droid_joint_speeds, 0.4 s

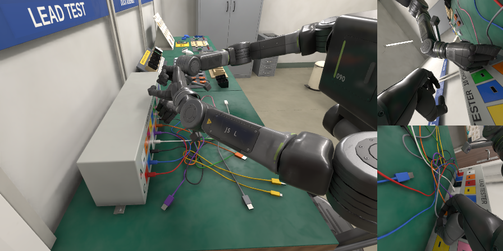R joints 75 33 -70 79 76 -51 -58, 646 -118 27, 52 -12 -85, 8 99 -9, 0, tips 18 38 107, 20 49 107, 7 45 63, -10 43 57, -21 41 51. L joints 85 28 -90 80 46 18 -46, 660 -49 207, 89 -45 1, 44 87 -22, 10, tips 17 -29 106, 18 -65 108, 6 -43 74, -10 -40 66, -21 -39 60. Torso joints 221. Base. Camera 569 512 431, -2 -83 -56, -100 4 -2

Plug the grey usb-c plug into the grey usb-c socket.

[-0.01, 0.00, 0.02, -0.01, 0.04, 0.01, -0.05, 1.00, -0.001, -0.004, 0.001, 0.001, 0.002, 0.002, 0.000, 0.000, 0.000, 0.000, 0.000, 0.000, 0.000, 0.000, 0.000, 0.00, 0.00, 0.00, 0.00, 0.00, 0.00, 0.00, 0.90, 0.000, 0.000, 0.000, 0.000, 0.000, 0.000, 0.000, 0.000, 0.000, 0.000, 0.000, 0.000, 0.000, 0.000, 0.000, 0.000, 0.000, 0.000, 0.000]
